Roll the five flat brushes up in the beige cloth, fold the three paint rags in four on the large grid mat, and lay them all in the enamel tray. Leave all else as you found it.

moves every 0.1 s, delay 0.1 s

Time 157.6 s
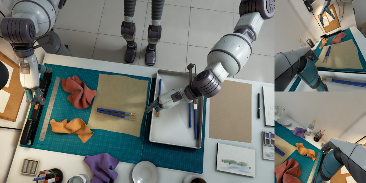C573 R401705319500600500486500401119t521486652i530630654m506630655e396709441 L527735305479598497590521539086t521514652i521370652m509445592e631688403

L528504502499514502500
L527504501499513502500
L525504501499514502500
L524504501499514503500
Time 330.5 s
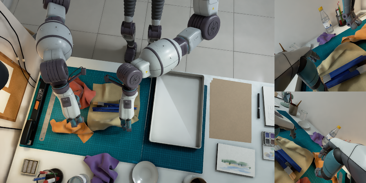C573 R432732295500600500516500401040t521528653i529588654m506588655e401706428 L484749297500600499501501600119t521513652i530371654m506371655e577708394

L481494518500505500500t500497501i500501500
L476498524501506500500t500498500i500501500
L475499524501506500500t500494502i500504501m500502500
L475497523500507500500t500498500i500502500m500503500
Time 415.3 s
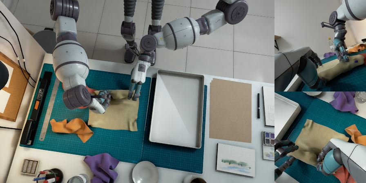C573 R461750321529564571500574433008t522545652i530566653m506581655e414701410 L490748324471578444499558581048t521477654i530408655m506407655e614710418

hold
hold
hold
Lt500500499
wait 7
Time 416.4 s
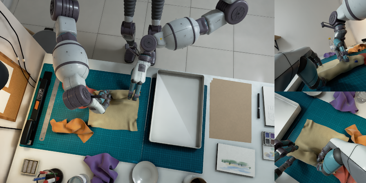C573 R461750321529564571500574433008t522545652i530566653m506581655e414701410 L490748324471578444499558581048t521477653i530408655m506407655e614710418

hold
hold
hold
hold
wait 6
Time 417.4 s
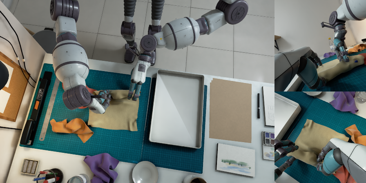C573 R461750321529564571500574433008t522545652i530566653m506581655e414701410 L490748324471578444499558581048t521477653i530408655m506407655e614710418

hold
hold
hold
hold
hold
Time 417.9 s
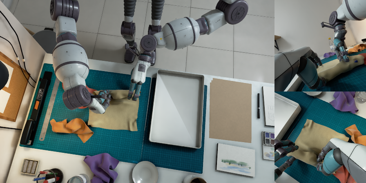C573 R461750321529564571500574433008t522545652i530566653m506581655e414701410 L490748324471578444499558581048t521477653i530408655m506407655e614710418

hold
hold
hold
hold
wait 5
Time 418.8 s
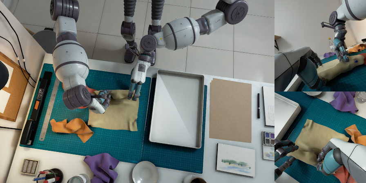C573 R461750321529564571500574433008t522545652i530566653m506581655e414701410 L490748324471578444499558581048t521477653i530408655m506407655e614710418

hold
hold
hold
hold
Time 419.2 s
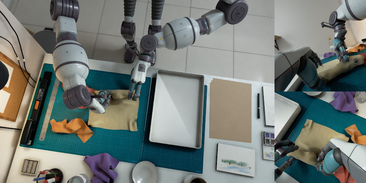C573 R461750321529564571500574433008t522545652i530566653m506581655e414701410 L490748324471578444499558581048t521477653i530408655m506407655e614710418

hold
hold
hold
hold
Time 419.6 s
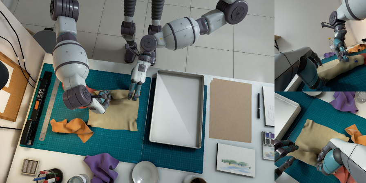C573 R461750321529564571500574433008t522545652i530566653m506581655e414701410 L490748324471578444499558581048t521477653i530408655m506407655e614710418

hold
hold
hold
hold
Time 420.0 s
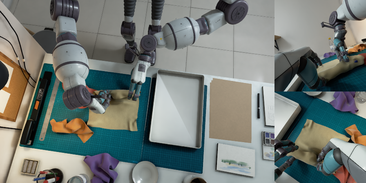C573 R461750321529564571500574433008t522545652i530566653m506581655e414701410 L490748324471578444499558581048t521477653i530408655m506407655e614710418

hold
hold
hold
hold
hold
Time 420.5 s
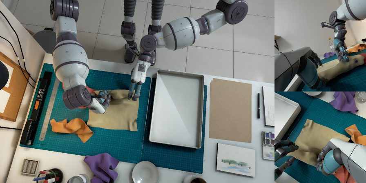C573 R461750321529564571500574433008t522545652i530566653m506581655e414701410 L490748324471578444499558581048t521477653i530408655m506407655e614710418

hold
hold
R500501501494500500500 L499499500502500500500t500501500i500499500m500499500
R500502502488500500500 L499497500504500500500t500502500i500498500m500498500
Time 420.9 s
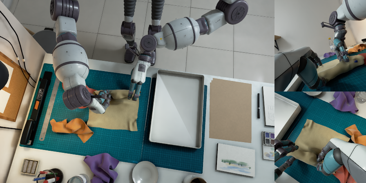C573 R461750321529564571500574433008t522545652i530566653m506581655e414701410 L490748324471578444499558581048t521477653i530408655m506407655e614710418

R499502503486500500500t500503499i500502500e484510525 L500495500504500500500t500504500i500496500m500496500
R499504504486500500500t499498500i500507501m500500501 L500496501505500500500t500501500i500498500m500499500
R500505503485500500500t499494501i500511502m500501501 L500497500505500500500t500504500i500496500m500496500
R500506503485500500500 L500497499505500500500
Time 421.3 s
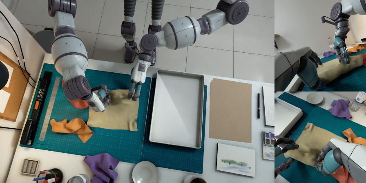C573 R461750321528576559500561421009t523543652i530568653m506577654e409704418 L490746324471581448500554584054t521479653i530405655m506405655e615709416

R500505503485500499500t498498500i500507501m500502500 L500495498506500500500i500497500
R499504503485500499500t498503499i500503500m500501500 L500493497508500500500
R499502503485500500500t499502499i500503500m500502500 L500492497508500500500
R500501503485500500500t499502499 L500493498508500500500
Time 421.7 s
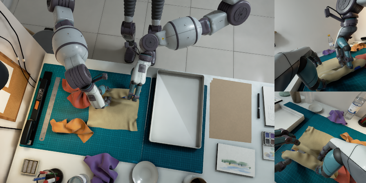C573 R461751322529585544501546411024t522534654i530578655m506579654e405709429 L490745324471584454499548588060t521482653i530402655m506402655e615707414

R500502504485500500500t499502499i500502500m500502500 L500494499508500500500
R500502503486500499500i500502500m500503500 L500493498508500499500t500501500i500499500m500499500
R500502502490500499500t500500499i500504500m500504500 L502495495508501498500
Rt500501500m500502500 L503496491507503496500i500499500e504485482
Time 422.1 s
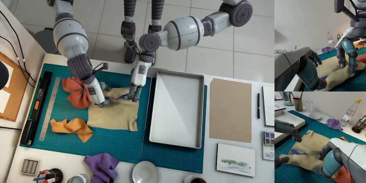C573 R461752323528593524501525403028t521533653i530581655m506582654e402712440 L490742324471589466500536593060t521482653i530402655m506401655e615704409

R500501499498500500500t500498500i500505500m500503500 L505496489506504496500t501502500i500498500m500498500e505483480
R500500499498500500500i500503500m500501500 L506496489506504496500m500499500
Rt501495500i500504500m500504500 L506498491506504495500t500503500i500497500m500498500
R500499500498500500500t501497500i500501500m500501500 L505495490506505495500t500501500i500499500m500499500
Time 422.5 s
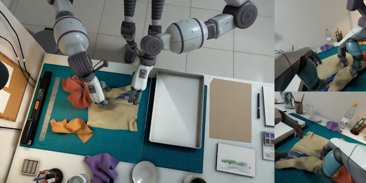C573 R461752322529594519501520402033t521532653i530585655m506585654e401713443 L492741321474593474505528596063t521484653i530400655m506400655e617699402

Rt501495500i500503500m500504500 L504496490506505495500t500503500i500497500m500497500
R500499500499500500500t500499500i500501500m500501500 L505497490506504496500i500498500
R500492500498500500500t500496500i500504500m500505500 L504497488506505496500
R500484501t500499500i500501500m500502500 L504496486506505496500
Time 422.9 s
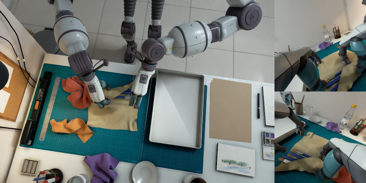C573 R461752322529594517501518402042t521527653i530589655m506589654e401713444 L494739317480597484514519597069t521487653i530397655m506397655e617693396

R500480501498500500500t500496500i500504500m500504500 L504496486506506497500
R499480499497500500500t500499500i500501500m500501500 L504496486506506497500
R494484491496500503500t500496500i500504500m500504500 L503496486505505497500
R488487483495499507500t500499500i500501500m500501500 L502497487504504497500
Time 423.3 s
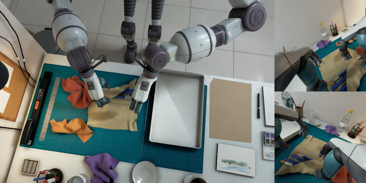C573 R461745322529595514501514401048t521524653i530592655m506592655e399712444 L496738312484599494523510597070t521487653i530397655m506397655e617687390

R484489478494498509500t500496500i500504500m500504500 L502499487504504497500e496488486
R484490477493498510500t500499500i500501500m500501500 L502498486503504496500e496487486
R484490477493499510500t500496500i500504500m500504500 L501498486503504496500e494488487
R485490479494499509500t500493500i500506500m500506500 L501497488503503497500
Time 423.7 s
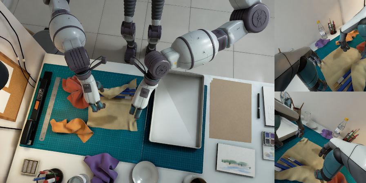C573 R455740314517598506502506400054t521521653i530595655m506595655e398709439 L497737307489599500529503596070t521487653i530397655m506397655e616682384

R490493487496499506500t500492500i500508500m500507500 L501498492502502498500
Rm500505500
hold
hold
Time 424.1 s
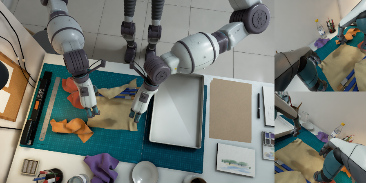C573 R450738308509600501503501400068t521514653i530603655m506602655e397707436 L498737303492600503532500595070t521487653i530397655m506397655e614680381

hold
hold
L496501517498495499500t500497500i500503500m500503500
L491501533496490498500t500495500m500501500
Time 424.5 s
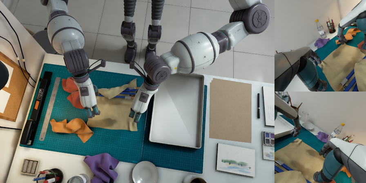C573 R450738308509600500503500400069t521513653i530603655m506603655e397707436 L498736303492600503532500595070t521487653i530397655m506397655e614680381

L487501543494488498500t500498500i500501500m500501500
L487499542493488498500t500496500i500503500m500503500e489521511
L487500542494488497500t500496500i500505500m500505500e486520510
L487501541494487497500t500496500i500507500m500506500e482521509
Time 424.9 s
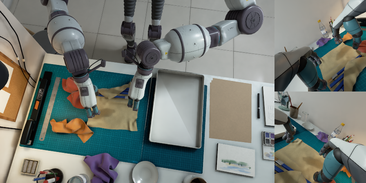C573 R450738308509600500503500400069t521513653i530603655m506603655e397707436 L494736316494600496519505598065t521484653i530399655m506398655e612687386

L487500541494487497500t500496500m500505500
L488502540495487497500t500497500i500505500m500505500
L491505529496487498500t500497500i500505500m500505500
L495509516497486498500t500496500i500505500m500505500
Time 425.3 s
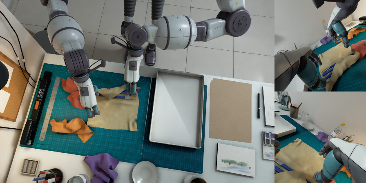C573 R450738308509600501503500400069t521513653i530603655m506603655e397707436 L490737332498599487501513599054t522479653i530406655m506405655e604697391

L499513507498485498500t500496500e478514506
L499513506498485499500t500496500m500503500e478513505
L498512506498486499500t500499500i500501500m500501500
L498512507498487499500t500496499i500504499m500502499
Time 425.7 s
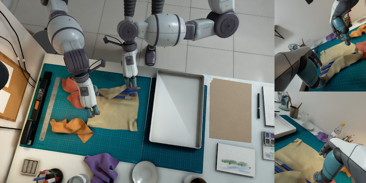C573 R450737308509600500503500400069t521513653i530603655m506603655e397707436 L488741338503598483479518596043t522475653i530411655m506411655e595703394

L499511504499491499500t500498500i500501500m500501500
L500512502t500498500i500501500m500501500
L501512499t499501500i500498500m500499500
L500512499501500500500t499500500i500499500
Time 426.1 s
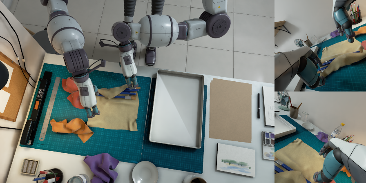C573 R450737308509600500503500400069t521513653i530603655m506603655e397707436 L488746340506598482467519593039t522472653i530413654m506412654e589707397

L500512500
L500511500t500499500m500501500
L500508500m500500501
L500503500499500500500t501495500i500502500m500501500e501498498
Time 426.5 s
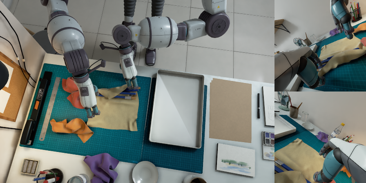C573 R450738308509600500503500400069t521513653i530603655m506603655e397707436 L488750340506598483467518593040t521472653i530412654m506411654e589709398

L500500500498500500500t500498500m500502500
L500500500498500499500t500496500i500504500m500505500
Lt500497500i500504500m500505500
L500500500498500499500i500504500m500505500
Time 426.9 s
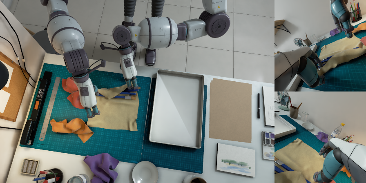C573 R450737308509600500503500400069t521513653i530603655m506603655e397707436 L488751340506598481467520592035t522469653i530414654m506413654e589708398

Lt500497500i500504500m500505500
L500501500498500500500t500497500i500504500m500505500
Li500504500m500504500
L500500500499500499500t500497500i500504500m500504500
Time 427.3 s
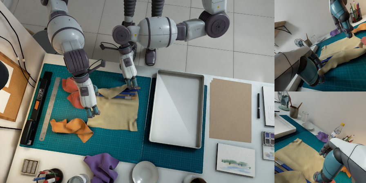C573 R450738308509600500503500400069t521513653i530603655m506603655e397707436 L488751340507598479467522592026t522466653i530419654m506420655e589708398

L500500500498500499500t499497500i500504500m500503500
Lt499496500i500504500m500504500
L500501500499500499500t500496500i500504500m500503500
L501500499498500499500t500496500i500504500m500504500
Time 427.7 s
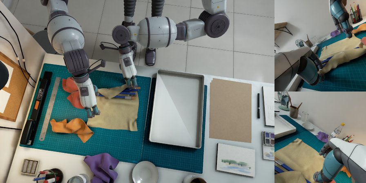C573 R450738308509600500503500400069t521513653i530603655m506603655e397707436 L488752340508597477468525591017t521462653i530424654m506425655e589708398

Lt500496500i500504500m500503500
L500501500498500500500t500496500i500505500m500504500
Lt500496500i500505500m500505500
L500501500499500499500t500496500i500505500m500505500
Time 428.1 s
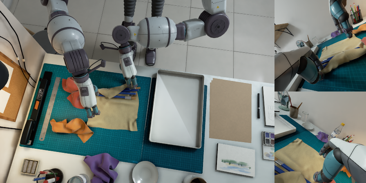C573 R450738308509600500503500400069t521513653i530603655m506603655e397707436 L488752339509596474468527591007t521457653i530429655m506429655e589708398

Lt500496500i500505500m500505500
L500500500t500496500i500505500m500505500
Lt500496500i500505499m500505499
Lt500495500i500505499m500504500
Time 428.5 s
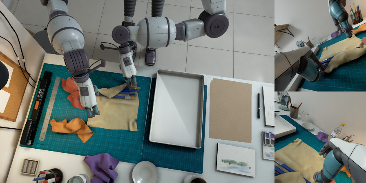C573 R450738308509600500503500400069t521513653i530603655m506603655e397707436 L488752339510596473468528590000t522453653i530435655m506435655e589709398

Lt500494500
Lt500496499i500503499m500501500
Lt500491497i499507497m500503498
Lt501488496i499510497m500505498
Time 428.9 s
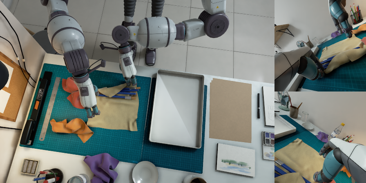C573 R450738308509600500503500400069t521513653i530603655m506603655e397707436 L488752339510596473468528590000t522452655i530435655m506438655e589709398

L501498499501502501500t501487496i499510497m500505498
L502494497503506501500
L505490495505509501500
L505488494507510502500i499509497
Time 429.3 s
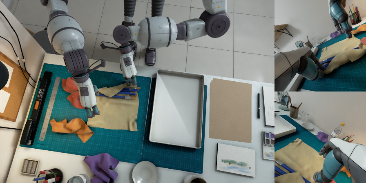C573 R450738308509600500503500400069t521513653i530603655m506603655e397707436 L488751339509596474470527591000t521452654i530437655m506439655e591708398

L505488494507510502500
L505488494507510502500e520484490
L505489492508510502500
L504492488510510501500
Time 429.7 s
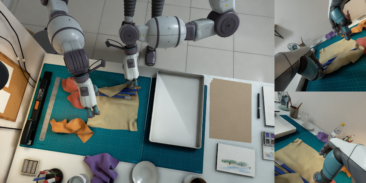C573 R450738308509600500503500400069t521513653i530603655m506603655e397707436 L490746337503598483484517597000t521452654i530437655m506440655e599702395

L503495485511510501500
L502496483512510501500
L503496482512510501500
L503496483512510500500
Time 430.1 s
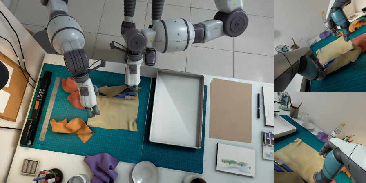C573 R450738308509600500503500400069t521513653i530603655m506603655e397707436 L491744333501600495497505600000t521452654i530437655m506440655e603696390

L503497483511509500500
L501500484511507500500
L500504484510506500500e495489487
L499506484510505499500
